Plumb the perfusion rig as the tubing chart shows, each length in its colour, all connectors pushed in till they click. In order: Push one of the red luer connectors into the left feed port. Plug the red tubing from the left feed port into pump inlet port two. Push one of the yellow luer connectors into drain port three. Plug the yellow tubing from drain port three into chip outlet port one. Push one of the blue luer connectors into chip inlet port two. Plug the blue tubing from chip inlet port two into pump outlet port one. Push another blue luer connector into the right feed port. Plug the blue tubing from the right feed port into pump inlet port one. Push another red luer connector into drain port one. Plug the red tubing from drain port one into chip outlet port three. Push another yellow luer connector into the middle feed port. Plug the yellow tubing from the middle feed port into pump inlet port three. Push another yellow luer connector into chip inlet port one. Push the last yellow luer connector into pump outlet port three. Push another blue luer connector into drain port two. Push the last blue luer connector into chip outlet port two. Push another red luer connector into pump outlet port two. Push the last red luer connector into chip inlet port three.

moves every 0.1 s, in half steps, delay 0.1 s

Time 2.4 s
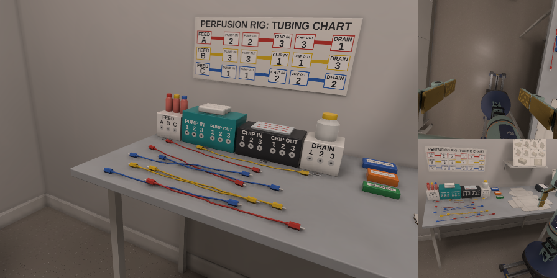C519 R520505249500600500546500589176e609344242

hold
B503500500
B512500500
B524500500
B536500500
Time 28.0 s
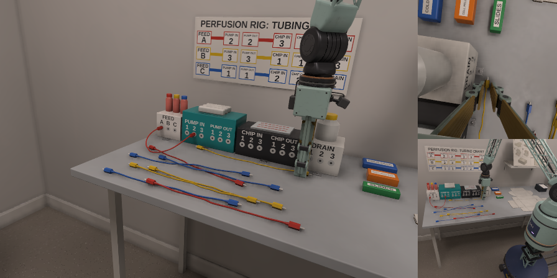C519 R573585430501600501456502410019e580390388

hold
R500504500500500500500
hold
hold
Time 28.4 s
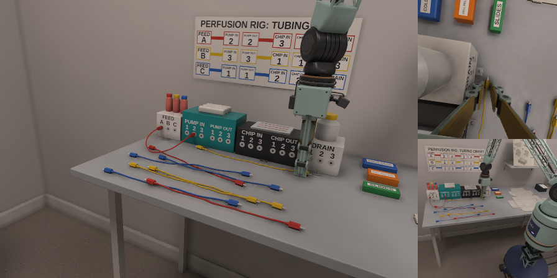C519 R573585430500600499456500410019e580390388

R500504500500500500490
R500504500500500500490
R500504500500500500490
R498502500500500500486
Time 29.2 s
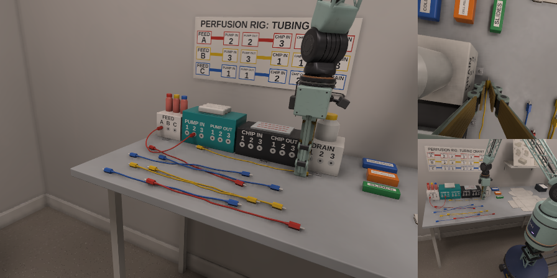C519 R573585430500600500456500410012e580390388

R500498498
R499478496
R497454494500496500500
R497430492500472500500
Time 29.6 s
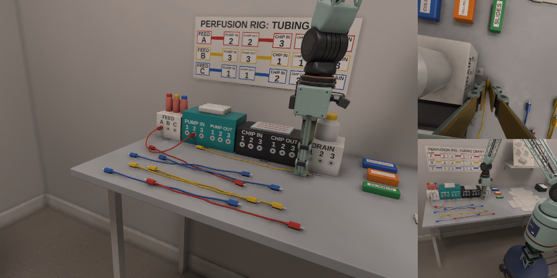C519 R573584430500600500456500410011e581389387

R499428492500444500500
R508446486498428498500
R518472485498422498500
R526490483498420500500
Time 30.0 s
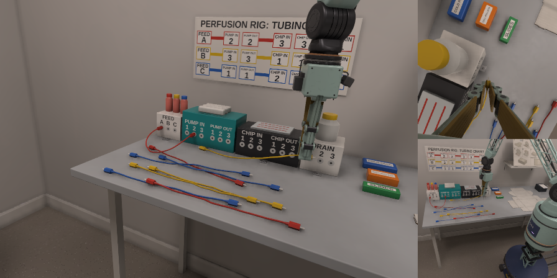C519 R573570428500600501488501401011e582379377

R533498478498420500500
R537502477500422500500
R537504477500424498500
R535502478500424498500
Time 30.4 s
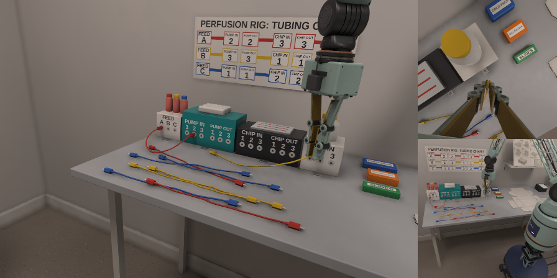C519 R579569424499600501544501410011e587377376

R535508480498426498500
R536520488498432498500
R530530499500448498500
R520534509500474498500
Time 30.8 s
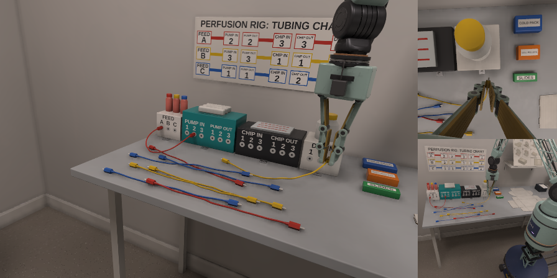C519 R586571420499600500583501444011e591377376

R510528510
R503516508502498500500
R502504502502498500500
hold
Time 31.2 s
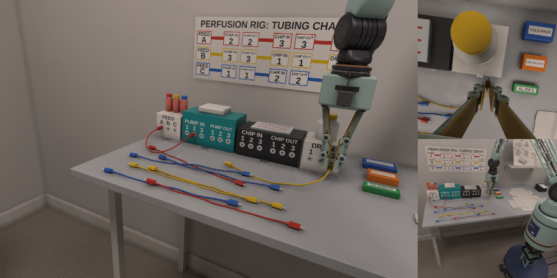C519 R589576422500600499589500455011e593381381

hold
hold
R501500506
R504500511
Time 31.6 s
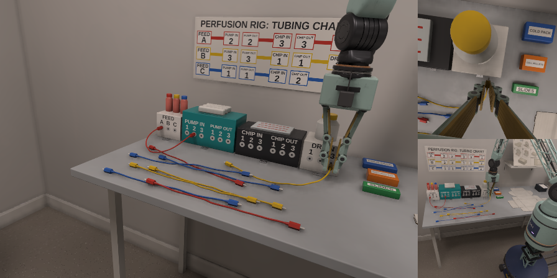C519 R589576422500600500589500455011e593381381

R506500513
R506500511
R506498511
R506498511
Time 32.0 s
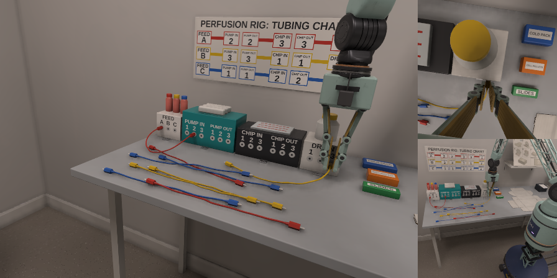C519 R590576424500600500589500455011e594382382

R506500511504500497500
R506500513
hold
hold
